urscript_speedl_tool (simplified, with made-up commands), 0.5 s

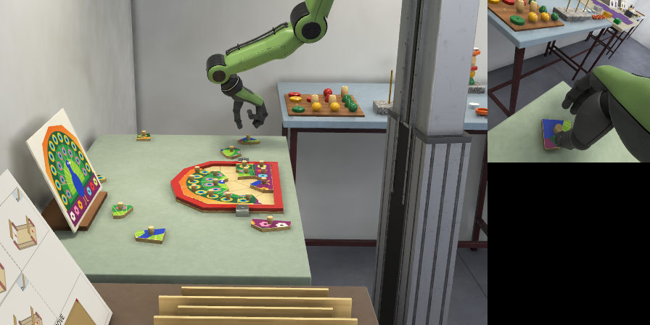R 19 561 1917, -3 98 18, 94 -4 34, 36, tips 15 21 125, 24 72 125, 6 72 125, -10 40 66. Base. Camera 1404, 0 34 94, 100 -1 0

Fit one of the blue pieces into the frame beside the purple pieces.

speedl(in_tool([-0.004, 0.001, 0.026, 0.00, -0.01, 0.03]), a=5)
rq_move(188)
set_thumb([0.000, 0.012, 0.000])
set_index([-0.001, -0.009, 0.000])
set_middle([0.000, -0.012, 0.000])
set_ring([0.000, 0.000, 0.000])
set_base([0.000, 0.000, 0.000])
